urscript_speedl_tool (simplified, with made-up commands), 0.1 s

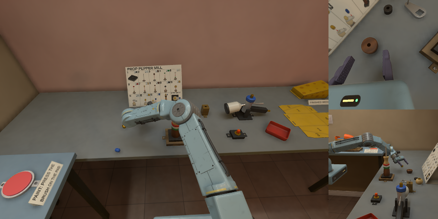R -85 658 689, 49 57 66, 81 -1 -59, 72. Camera 738, 0 66 75, 100 0 0

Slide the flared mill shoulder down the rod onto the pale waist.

speedl(in_tool([-0.014, -0.043, 0.066, -0.09, 0.02, -0.01]), a=5)
rq_move(1)
